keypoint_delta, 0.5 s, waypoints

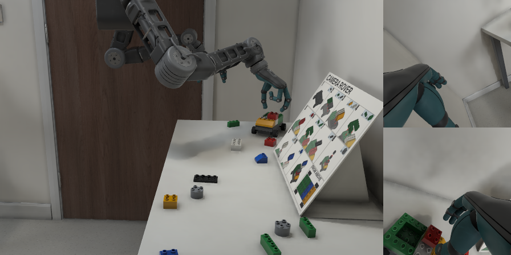R 301 342 1412, -1 100 0, 88 1 -47, 48, tips 15 15 124, 24 78 125, 7 79 125, -10 40 66. L 97 328 1857, 1 100 0, -100 1 -6, 96, tips 15 12 123, 21 -106 124, 4 -106 125, -13 -107 122. Base. Camera 449, 0 29 96, 100 -1 0

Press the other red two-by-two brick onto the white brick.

R469528393499500505503499495t500500500i500501500m500500500r500500499 L499501499 B500500500
